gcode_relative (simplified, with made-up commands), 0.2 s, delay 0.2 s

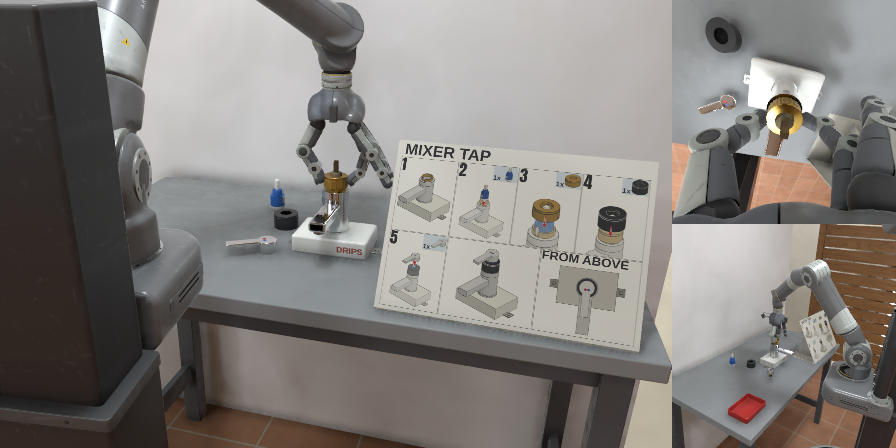R 556 -231 161, -1 0 -100, 5 -100 0, 41, tips 0 -33 175, 30 106 171, 0 32 177, -30 106 171. Camera -601 -402 528, 92 13 -38, 15 -99 1

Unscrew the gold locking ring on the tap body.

G91 G1 X0.4 Y-0.1 Z0.2 A-0.1 B-0.3 C24.5 S26.6
M100 (index) 0.0 0.6 -0.8
M100 (ring) 0.0 0.6 -0.8
